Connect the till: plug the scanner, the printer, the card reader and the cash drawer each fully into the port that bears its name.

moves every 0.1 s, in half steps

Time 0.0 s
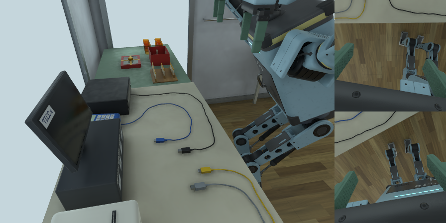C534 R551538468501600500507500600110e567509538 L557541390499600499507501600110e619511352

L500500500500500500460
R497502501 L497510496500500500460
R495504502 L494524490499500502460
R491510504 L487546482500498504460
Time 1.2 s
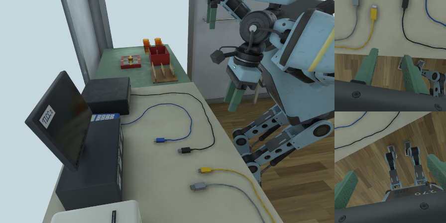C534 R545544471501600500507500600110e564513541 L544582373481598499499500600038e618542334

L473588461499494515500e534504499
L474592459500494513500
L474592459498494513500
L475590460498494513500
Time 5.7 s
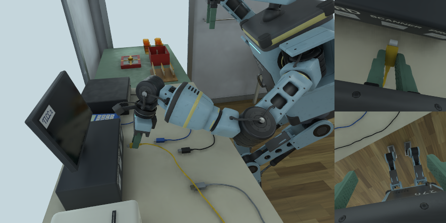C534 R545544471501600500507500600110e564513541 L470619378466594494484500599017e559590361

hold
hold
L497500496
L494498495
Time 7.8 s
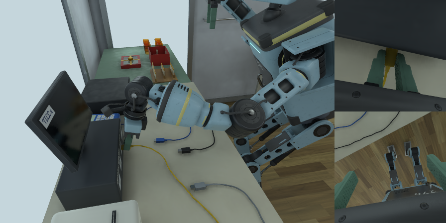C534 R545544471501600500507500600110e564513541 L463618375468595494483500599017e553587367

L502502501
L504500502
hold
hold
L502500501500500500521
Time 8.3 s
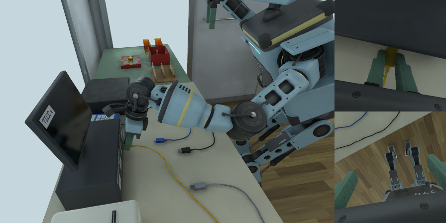C534 R544544471501600500507500600110e564513541 L463619375466594494483500599017e554588366

hold
hold
hold
L502498501
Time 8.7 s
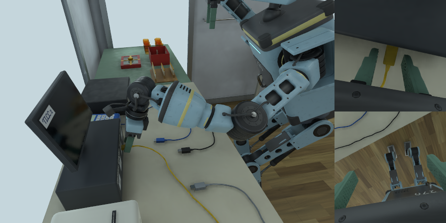C534 R545544471501600500507500600110e564513541 L463618376466594494483500599038e555588366

L506484501
L516466499
L539452491e522484466
L563452478
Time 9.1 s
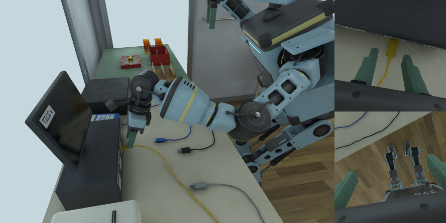C534 R544544471501600500507500600110e564513541 L467612375466594494483500599038e557587362

L582470463
L593490454
L596500448503500499500
L599502447
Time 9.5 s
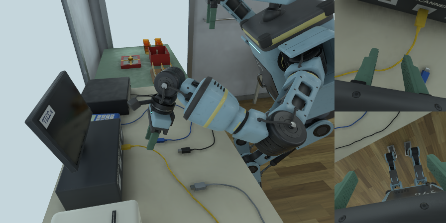C534 R545544471501600500507500600110e564513541 L486608366466594494483500599038e573586347

L599502447
L598502449e613440437
L596500448
L595498450
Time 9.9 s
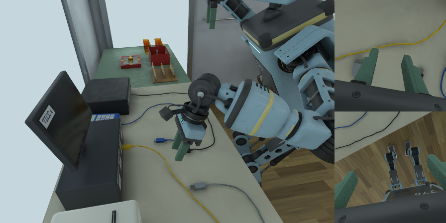C534 R545544471501600500507500600110e564513541 L505609357466594494483500599038e597574334

L592498453500500500500
L588498455e604372499
L570498464
L549500475
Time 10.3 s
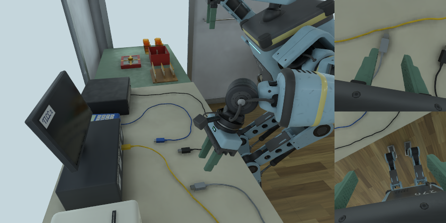C534 R545544471501600500507500600110e564513541 L526609346466594494483500599038e619549332

L525500486
hold
hold
L496516500500500500494
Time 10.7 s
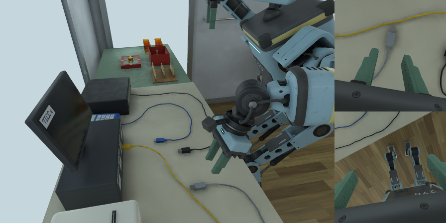C534 R545544471501600500507500600110e564513541 L529609345466594494483500599038e622546333

L489532499
L483554498
L477568497
L479570496
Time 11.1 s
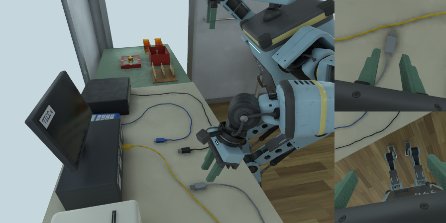C534 R545544471501600500507500600110e564513541 L526619344466594494483500599032e617550332

L481562497
L487546498
L494532499
L498514499
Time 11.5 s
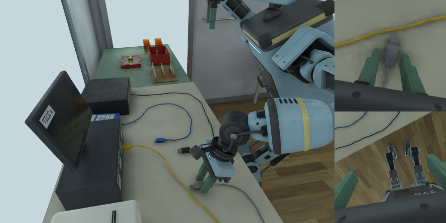C534 R545544471501600500507500600110e564513541 L523630344466594494483500599032e613556331

L500504500
L500500500
hold
L500500500500500500468
hold
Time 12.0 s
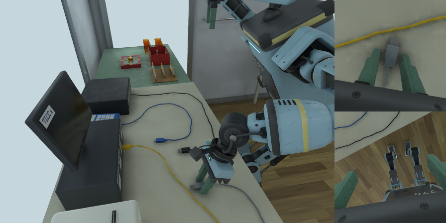C534 R545544471501600500507500600110e564513541 L523630344466594494483500599026e613556331

hold
hold
L499496502
L495482504
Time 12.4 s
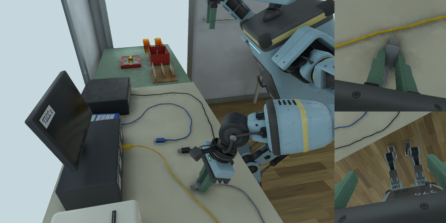C534 R545544471501600500507500600110e564513541 L523630344466594494483500599017e613556331

L491462509
L483440520
L471426535
R500500500 L453438552501500498500
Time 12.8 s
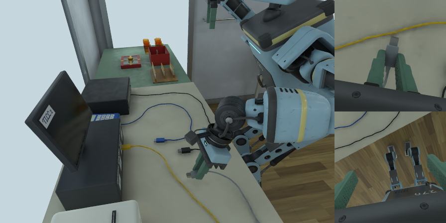C534 R545544471501600500507500600110e564513541 L519618348466594494483500599017e611558331

L439458567
L429480578
L427496582e393594542
L426500583
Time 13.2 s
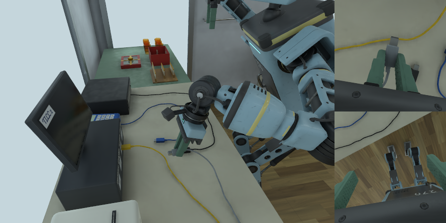C534 R545544471501600500507500600110e564513541 L507612362467594495483499599017e591580337

L426500583
L429502582
L426502583
L425502581
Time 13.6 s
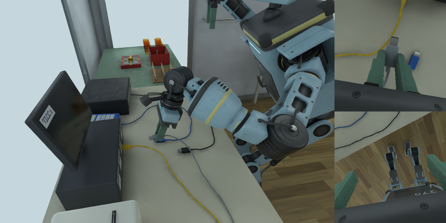C534 R545544471501600500507500600110e564513541 L488612382467594495483499599017e570589351

L426506574
L428518557
L431530539
L447532516499500502500
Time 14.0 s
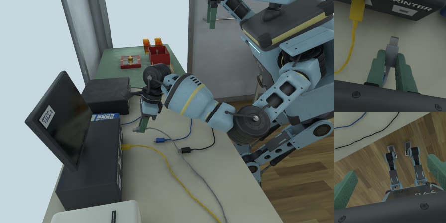C534 R545544471501600500507500600110e564513541 L472616394467594495483500599017e556591366

L465526502
L483514498500500500500
L495506497
hold
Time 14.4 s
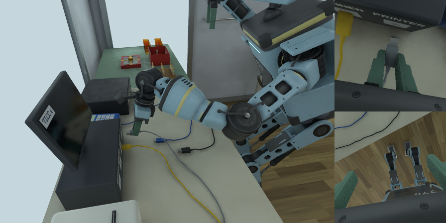C534 R545544471501600500507500600110e564513541 L467619395467594494483500599017e553592369

hold
L496500495
L489500495
L485500494
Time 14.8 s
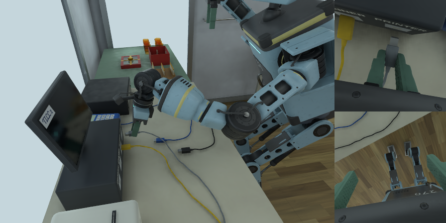C534 R545544471501600500507500600110e564513541 L466620394467594494483500599017e553591370

L481500497
L479498496
L479498496
L479500496
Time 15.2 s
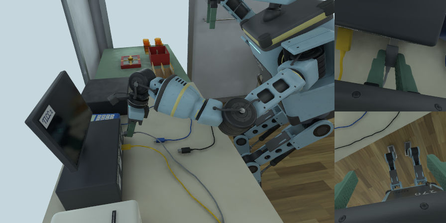C534 R545544471501600500507500600110e564513541 L462619393467594494483500599017e550590373

L478502495499500502500
L476502494
L471502494
hold
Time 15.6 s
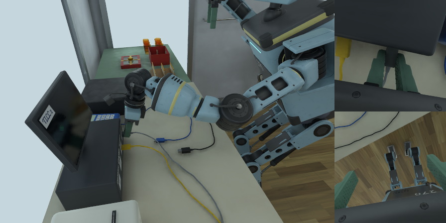C534 R545544471500600500507500600110e564513541 L460619393469595494483500599017e548588376

hold
hold
L486502497
L492502498
L498502499
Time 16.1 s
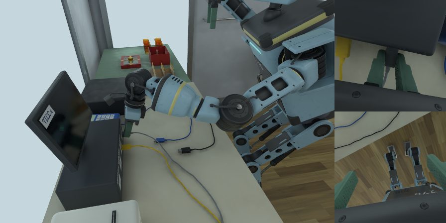C534 R545544471500600500507500600110e564513541 L460619393468595494483500599017e548588375

L503502499
L504502502
hold
hold
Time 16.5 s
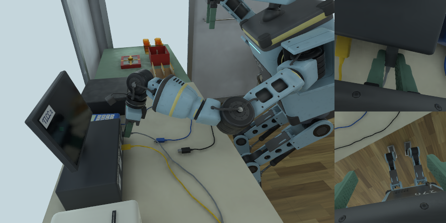C534 R544544471501600500507500600110e564513541 L460619393466594494483500599017e549589374

L500500500500500500500
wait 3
L503500499500500500521
hold
hold
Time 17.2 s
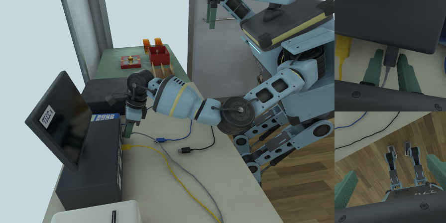C534 R545544471501600500507500600110e564513541 L460619393466594494483500599031e550589374

L500498500
L502494501
L508480502501500498500
L523464503
